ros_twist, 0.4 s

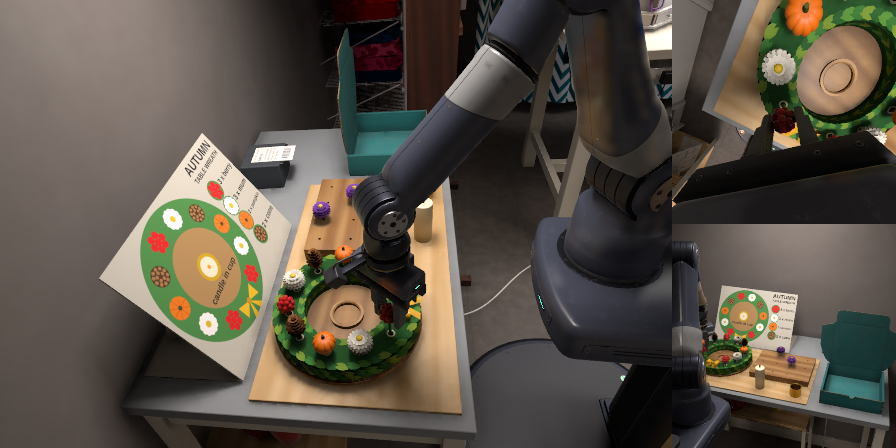R 429 168 105, 0 -1 -100, 80 -60 0, 32. Base. Camera 368 629 695, 21 -74 -64, -98 -17 -12

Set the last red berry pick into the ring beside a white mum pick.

twist: {linear: {x: -0.001, y: 0.000, z: -0.058}, angular: {x: 0.00, y: 0.00, z: 0.00}}
gripper: {position: 0.022}
cmd_vel: {linear: {x: 0.000, y: 0.000}, angular: {z: 0.000}}
